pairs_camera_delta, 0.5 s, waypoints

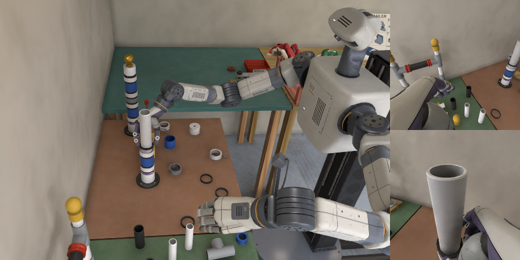R -183 46 1281, 3 100 5, -99 3 -13, 31, tips 14 15 124, 15 78 125, 6 44 72, -10 41 64, -22 40 57. L 75 197 817, -5 35 94, 100 5 3, 96, tips 15 12 123, 21 -106 124, 4 -106 125, -13 -107 122, -28 -104 102. Camera 1015, 5 -79 -61

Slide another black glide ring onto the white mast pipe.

R: position x=-1 y=+11 z=+8 rotation rx=+0.0 ry=+0.0 rz=+0.1 grip=+5 thumb thumb_x=+0 thumb_y=-4 thumb_z=+0 index index_x=+0 index_y=+3 index_z=+0 middle middle_x=+0 middle_y=+0 middle_z=+0 ring ring_x=+0 ring_y=+0 ring_z=+0 little little_x=+1 little_y=+0 little_z=-1 | L: position x=+0 y=+0 z=+0
